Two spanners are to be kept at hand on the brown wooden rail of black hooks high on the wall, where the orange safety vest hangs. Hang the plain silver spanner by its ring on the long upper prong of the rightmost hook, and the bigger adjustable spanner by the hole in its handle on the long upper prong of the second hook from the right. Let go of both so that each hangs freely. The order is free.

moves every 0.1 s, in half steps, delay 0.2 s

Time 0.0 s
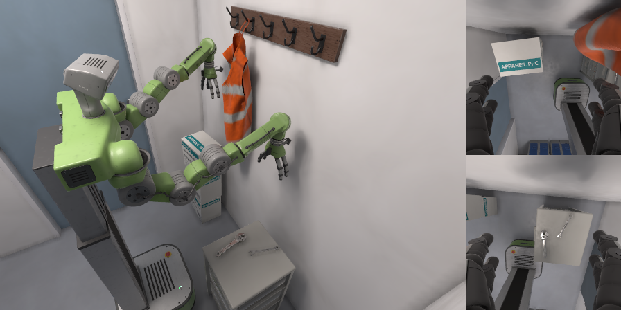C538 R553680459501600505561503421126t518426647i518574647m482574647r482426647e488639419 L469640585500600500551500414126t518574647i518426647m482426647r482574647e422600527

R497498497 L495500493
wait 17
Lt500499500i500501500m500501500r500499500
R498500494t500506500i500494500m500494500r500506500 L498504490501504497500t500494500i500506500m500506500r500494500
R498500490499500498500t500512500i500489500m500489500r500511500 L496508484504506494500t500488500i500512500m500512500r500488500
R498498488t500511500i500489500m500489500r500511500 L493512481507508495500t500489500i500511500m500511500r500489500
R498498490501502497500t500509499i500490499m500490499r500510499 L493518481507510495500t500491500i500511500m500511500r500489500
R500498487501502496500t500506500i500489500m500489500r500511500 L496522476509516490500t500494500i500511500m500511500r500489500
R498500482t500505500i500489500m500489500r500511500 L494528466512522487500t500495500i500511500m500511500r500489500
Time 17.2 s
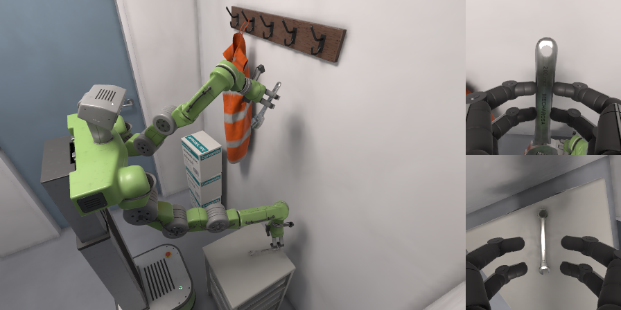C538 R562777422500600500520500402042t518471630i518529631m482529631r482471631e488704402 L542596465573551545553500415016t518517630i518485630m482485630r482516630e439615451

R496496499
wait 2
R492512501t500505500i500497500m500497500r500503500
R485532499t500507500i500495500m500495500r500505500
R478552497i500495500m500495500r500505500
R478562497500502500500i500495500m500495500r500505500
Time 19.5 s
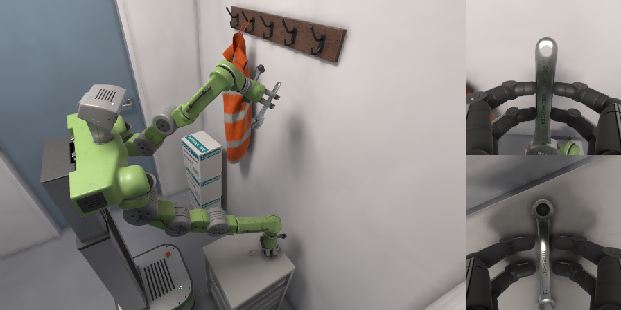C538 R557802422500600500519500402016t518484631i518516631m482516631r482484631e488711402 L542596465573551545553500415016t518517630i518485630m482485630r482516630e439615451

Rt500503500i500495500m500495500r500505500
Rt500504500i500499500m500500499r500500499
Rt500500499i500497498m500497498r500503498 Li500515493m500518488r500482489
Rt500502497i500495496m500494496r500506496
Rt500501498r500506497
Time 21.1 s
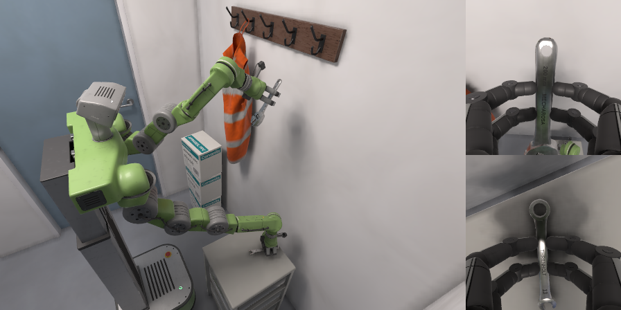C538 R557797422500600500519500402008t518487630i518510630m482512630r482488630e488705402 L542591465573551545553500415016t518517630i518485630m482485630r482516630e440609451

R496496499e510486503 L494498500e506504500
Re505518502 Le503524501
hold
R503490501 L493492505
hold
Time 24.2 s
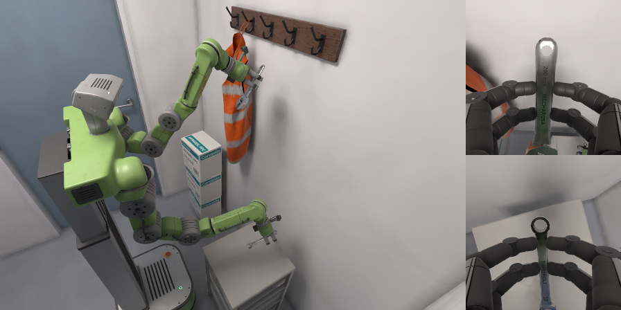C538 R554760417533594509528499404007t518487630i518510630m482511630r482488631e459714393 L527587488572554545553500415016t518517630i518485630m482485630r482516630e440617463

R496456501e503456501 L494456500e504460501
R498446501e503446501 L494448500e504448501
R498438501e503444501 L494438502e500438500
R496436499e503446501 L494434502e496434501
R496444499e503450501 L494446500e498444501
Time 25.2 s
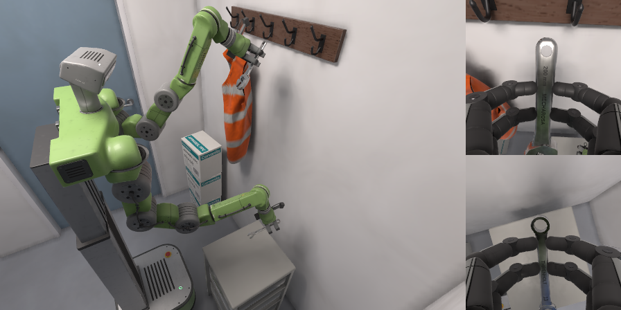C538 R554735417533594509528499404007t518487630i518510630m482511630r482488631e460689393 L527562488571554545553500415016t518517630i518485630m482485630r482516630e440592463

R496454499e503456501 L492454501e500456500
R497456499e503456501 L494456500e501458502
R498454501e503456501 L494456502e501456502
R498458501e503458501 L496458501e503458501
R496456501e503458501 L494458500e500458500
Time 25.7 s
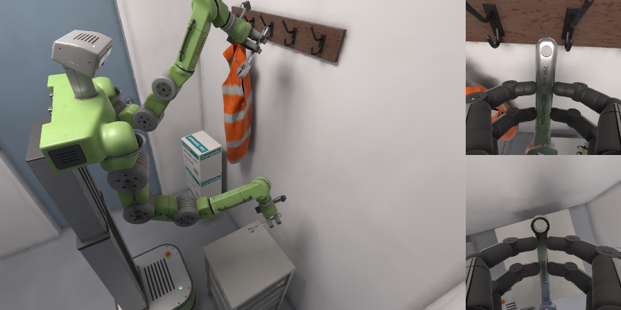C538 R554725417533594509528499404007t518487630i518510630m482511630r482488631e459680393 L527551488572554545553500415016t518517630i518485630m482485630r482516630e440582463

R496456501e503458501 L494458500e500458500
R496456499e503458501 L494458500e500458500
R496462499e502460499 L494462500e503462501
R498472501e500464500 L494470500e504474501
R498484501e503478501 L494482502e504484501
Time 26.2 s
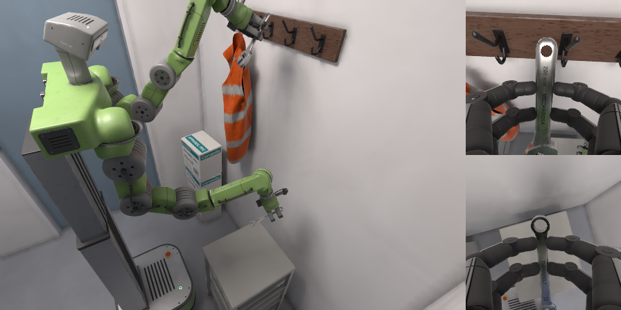C538 R554713417533594509528499404007t518487630i518510630m482511630r482488631e459667393 L527539488572554545553500415016t518517630i518485630m482485630r482516630e440570463

Le504494501
hold
Lt500491496i500516490
hold
hold
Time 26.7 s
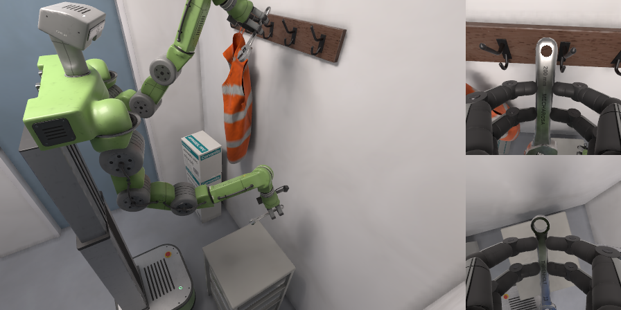C538 R554710417533594509528499404007t518487630i518510630m482511630r482488631e459664393 L527537488572554545553500415016t518517630i518485630m482485630r482516630e441569463

L499498498501502504500
L505500496503506509500
R496496501 L515502495507510514500
L523504494509514518500
L525506493509516518500
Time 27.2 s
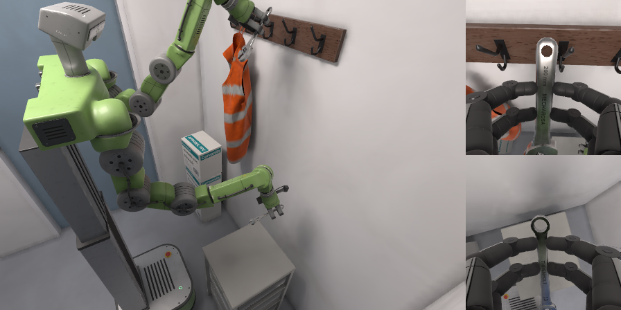C538 R554710417533594509528499404007t518487630i518510630m482511630r482488631e459664393 L529537487570556544551504414016t518517630i518485630m482485630r482516630e441565463

L521504494506516517500
L514502497505514513500e498464507
L506498498503510509500
Rt500503499i500495498m500492495r500509494
R496498499 L494498500
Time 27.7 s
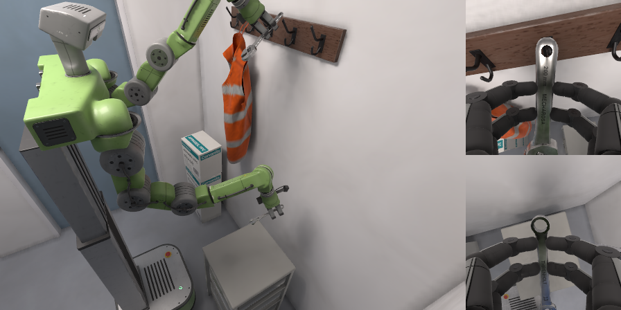C538 R554710417533594509528499404007t518487630i518510630m482511630r482488631e459664393 L536539485567563539539516409016t518517630i518485630m482485630r482516630e440556464

hold
hold
hold
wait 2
L489500500
hold
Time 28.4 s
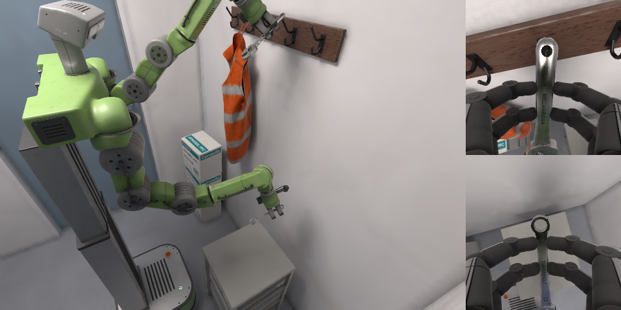C538 R554710417533594509528499404007t518487630i518510630m482512630r482488630e459663392 L537539485566564539536517408016t518517630i518485630m482485630r482516630e440554464

L492500501
hold
hold
L495502504501502502500
L498508507499502503500
L501510508499502503500
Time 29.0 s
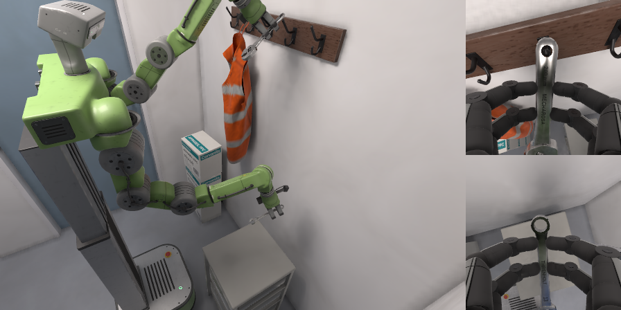C538 R554710417533594509528499404007t518487630i518510630m482512630r482488630e459663392 L536540485566564538536518408016t518517630i518485630m482485630r482516630e440554464

L500510506
L502512506
L502512506498500501500
L502510506
L502512506498500501500
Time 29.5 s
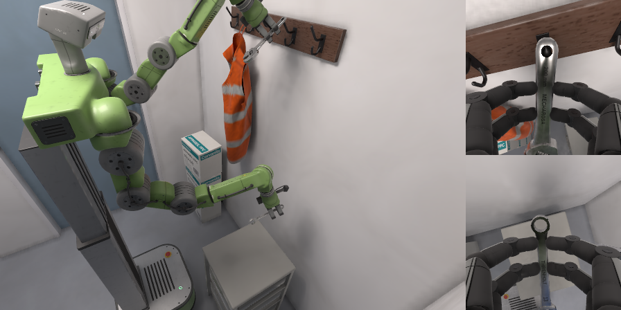C538 R554710417533594509528499404007t518487630i518510630m482512630r482488630e459663392 L538543487566565537535518408016t518517630i518485629m482485630r482516630e441555465

L505516507
L507518508496498501500
L506518506496496501500
L504516505496496499500
L505516502492494496500
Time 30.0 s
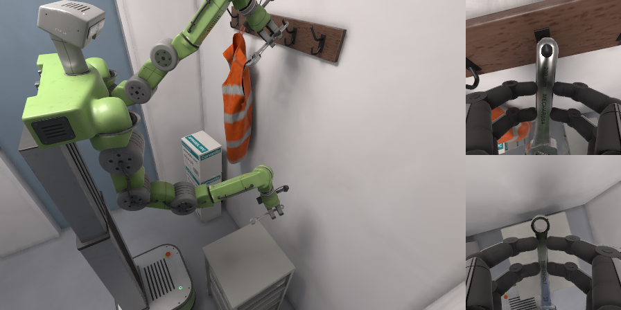C538 R554710417533594509528499404007t518487630i518510630m482512630r482488630e459663393 L542547488565566537536516408016t518517630i518486629m482485629r482516630e443557467

L506516500492492495500
L506514500492492495500e511520500
L504512499492492495500
hold
Lt500490495i500515491m500516490r500482489
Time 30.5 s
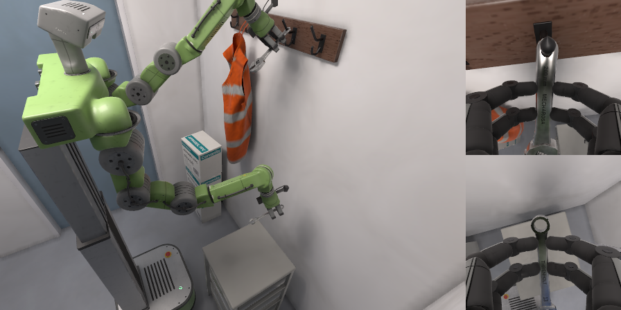C538 R554710417533594509528499404007t518487630i518510630m482512630r482488630e459663392 L545552488566566536543507410016t518517630i518486629m482485629r482516630e445561467

hold
hold
R495478498501498496500 L492500501t500493496i500512494m500513493r500486492
R492456495501498491500 Lt500498499i500504498m500505498r500495498
R488428490501498485500 Lt500501500i500500501m500500501r500500501
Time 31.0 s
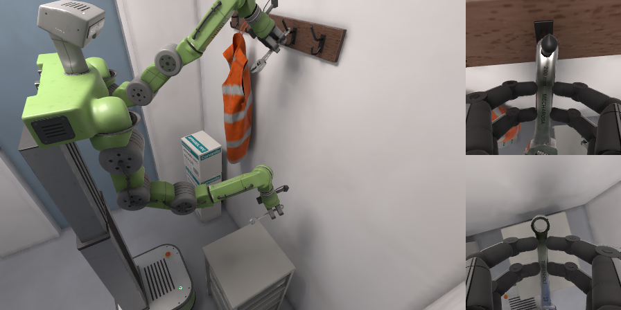C538 R554710417533594509528499404007t518487630i518510630m482511630r482488630e459663392 L545552488566566536543507410016t518517630i518486629m482485629r482516630e445561467

R486408486500498481500 Lt500501500i500499500m500499500r500501500
R484388485501496478500 Lt500502500i500498499m500498499r500502499
R483378483502496476500 Lt500505500i500494499m500494499r500505499
R483374483500496477500 Lt500510501i500489500m500489500r500510500
R484372486501496478500 Lt500510500i500487501m500487501r500512500
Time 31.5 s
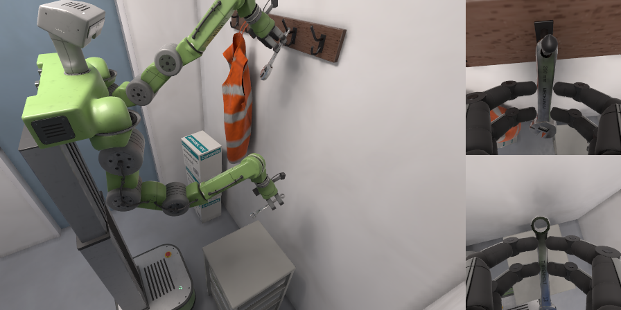C538 R551683413550586511531494405007t518487630i518510630m482512630r482488630e451661390 L545552488566566536543507410022t518520630i518483629m482483629r482518630e445561467

R487372488501496478500 Lt500507500
R487372488501496478500 L494500502r500505500
R486372490500496481500 L483488495
R485370493500496483500 L470474487
R483370493498496484500e536462506 L455460480
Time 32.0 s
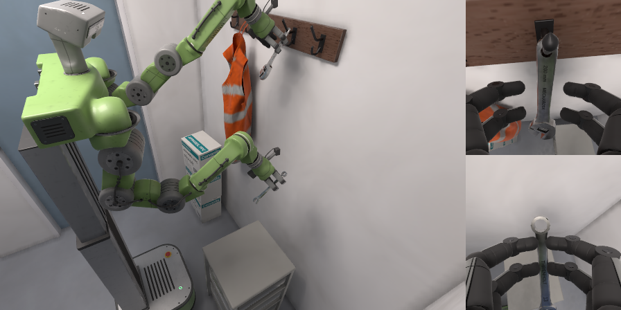C538 R549650410566574514533489406007t518487630i518510630m482512630r482488630e451654389 L544551488565566536543507410045t518531630i518470630m482470630r482530630e445561467

R483372495498496484500e542458510 L445456477
R487370500499496485500 L431462487
R488370502500496487500 L420476501
R488372509500496489500 L414502527
R488372513499496492500 L414526550e490572525
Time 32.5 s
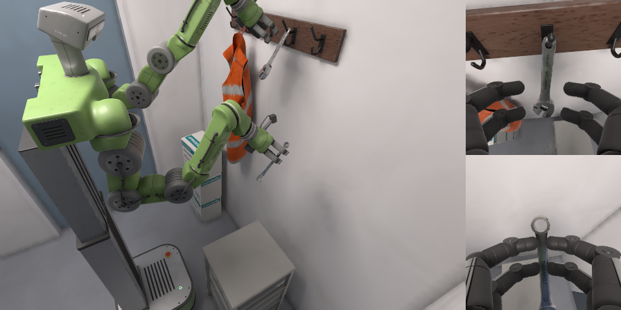C538 R546618409574565516534484407007t518487630i518510630m482512630r482488630e458644390 L532542484566566536543507410045t518531630i518470630m482470630r482530630e441559464

R489372521500496494500 L415538560e478570533
R489372527504496492500e530450513 L416540562e460556536
R489374534504494494500e547410523 L415540560e451550535
R488374538506494498500 L412540557
R489376546508492499500 L419538553
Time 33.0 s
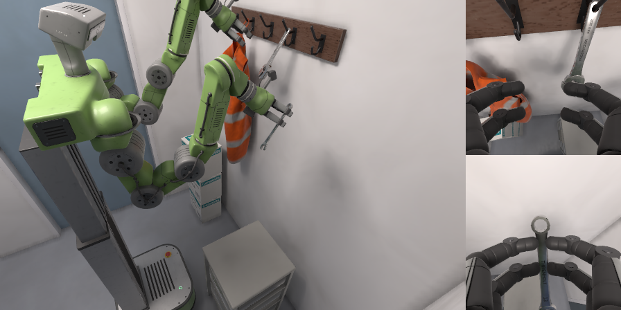C538 R544582415578560520537483409007t518487630i518510630m482511630r482488630e471617395 L508550498567565536543506410045t518531630i518470630m482470630r482530630e431578473

R490382555510492498500 L428534549
R492386567513492500500e511446519 L444526539e473530525
R495392574515490501500 L462518529
R497394575515490505500 L479508514
R501400574513492506500 L493504505
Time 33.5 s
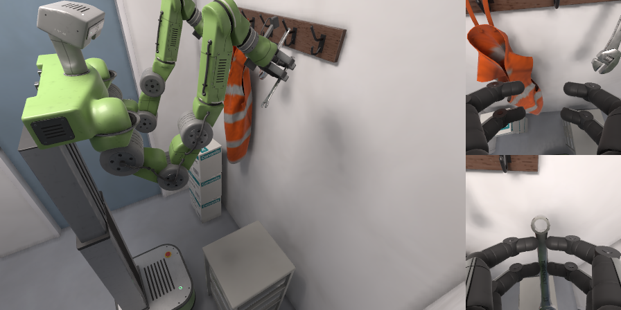C538 R543551431575559532544492411007t518487630i518510630m482512630r482488630e475588403 L492558509566565536543507410045t518531630i518470630m482470630r482530630e421588479

R516422569510494505500
R530444559508494504500
R538468546503496503500
R540484534501498504500e492452501
R539494526501500502500
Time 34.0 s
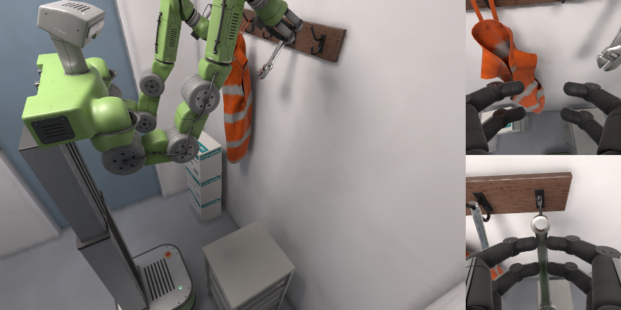C538 R549533448568562539549501413007t518487630i518510630m482512630r482488630e480566410 L492559510566566536543507410045t518531630i518470630m482470630r482530630e420588480

R531496521500500500500
R517498511500500500500
hold
hold
hold
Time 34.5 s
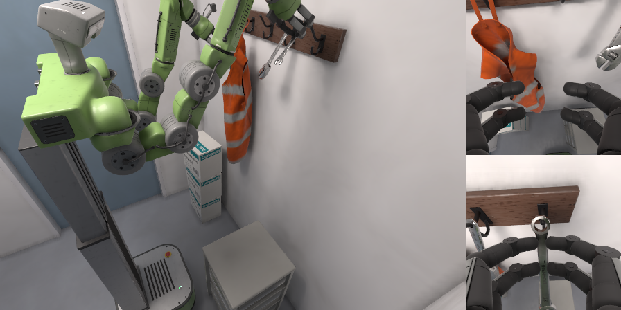C538 R556533452567564539549502413007t518487630i518510630m482512630r482488630e478559410 L492559510566566536543507410045t518531630i518470630m482470630r482530630e420588480

hold
hold
L497498499
R496500499 L499498498
hold
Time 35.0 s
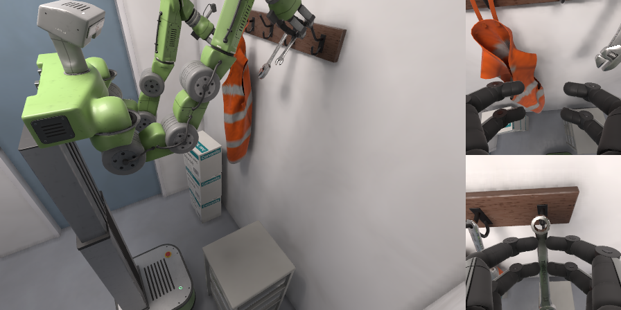C538 R556533452567563539549502413007t518487630i518510630m482512630r482488630e479559410 L492559510566566536543507410045t518531630i518470630m482470630r482530630e420588480

L497500499
hold
R496498499
R498500501
R503506501499500503500
R505510502
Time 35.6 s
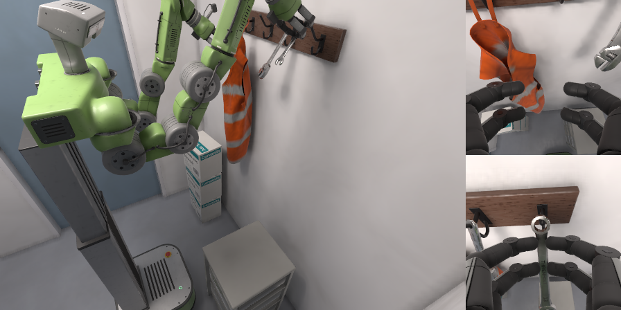C538 R556533452567563539549502413007t518487630i518510630m482512630r482488630e479560410 L492559510566566536543507410045t518531630i518470630m482470630r482530630e421588480

R505510502499498503500
R506510504499498503500
R505510502
R503510503
R501510504498500501500
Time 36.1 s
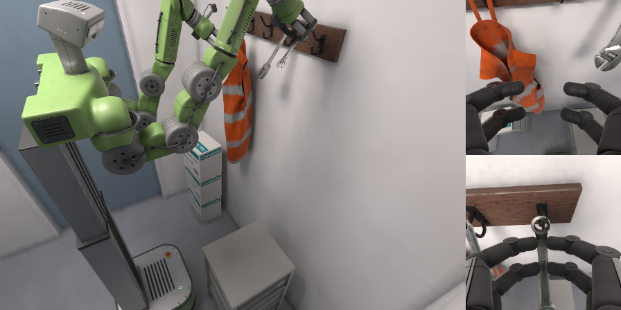C538 R558536453565565539550502413007t518487630i518510630m482512630r482488630e480560411 L492559510566566536543507410045t518531630i518470630m482470630r482530630e421588480

R501510504499500503500
R504508505499500503500
R504510505
R504512505
R506514504503500497500
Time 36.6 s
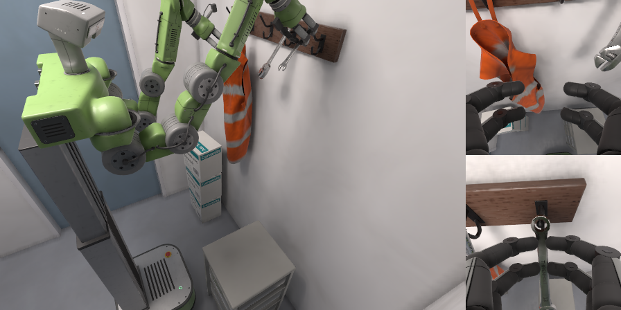C538 R561539454564567538550502413007t518487630i518510630m482512630r482488630e481561411 L492559510566566536543507410045t518531630i518470630m482470630r482530630e421588480

R508514505504500494500
R508516505504500492500
R506516506504500492500
R507516508505500490500
R509516507507500489500
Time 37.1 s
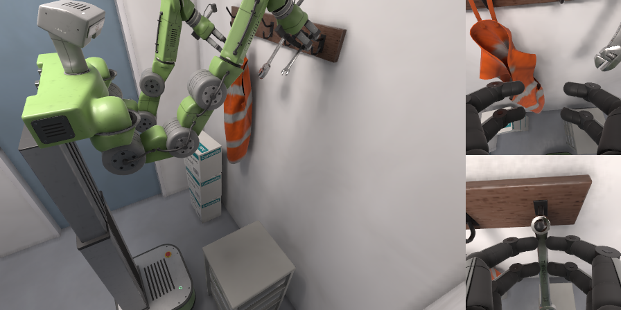C538 R564543456567563540550502413007t518487630i518510630m482512630r482488630e484569413 L492559510566566536543507410045t518531630i518470630m482470630r482530630e421588480

R509516507508500487500
R508516505509500484500
R506516506509500484500
R506512506508500487500i500494496
R504508505505500492500
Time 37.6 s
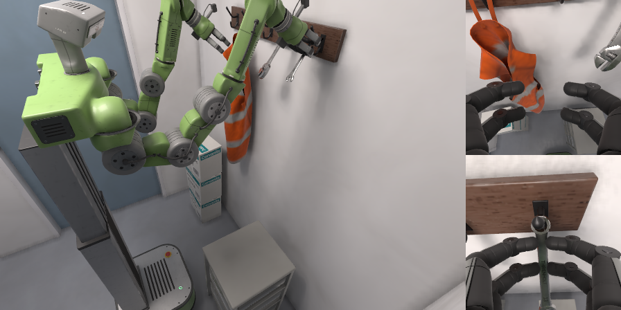C538 R567548458574551544550502414007t518487630i518510630m482512630r482488630e487584414 L492559510566566536543507410045t518531630i518470630m482470630r482530630e421588480

R498502501502500495500
hold
hold
hold
Rt500501499i500497498m500496498r500505497
